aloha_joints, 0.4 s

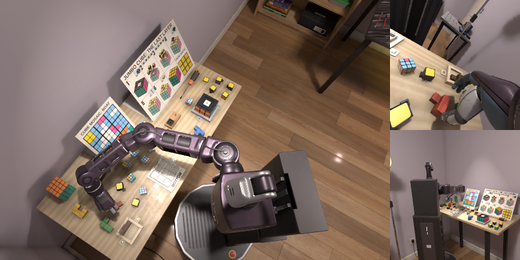R joints 78 29 -89 62 121 -81 -93, 519 -91 71, 0 1 -100, -50 87 1, 50, tips 13 8 105, 20 71 106, 5 71 105, -8 34 55, -18 33 50. Torso joints 620. Base. Camera 283 111 1239, -12 -39 -91, -99 11 8
[1.362, 0.509, -1.548, 1.088, 2.104, -1.409, -1.617, 0.62, 0.013, 0.008, 0.105, 0.020, 0.071, 0.106, 0.005, 0.071, 0.105, -0.008, 0.034, 0.055, -0.018, 0.033, 0.050, 0.620, 0.000, 0.000, 0.000]

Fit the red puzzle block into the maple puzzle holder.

[1.356, 0.494, -1.581, 1.059, 2.115, -1.396, -1.651, 0.63, 0.013, 0.008, 0.105, 0.020, 0.071, 0.106, 0.005, 0.071, 0.105, -0.008, 0.034, 0.055, -0.017, 0.033, 0.050, 0.621, 0.000, 0.000, 0.000]
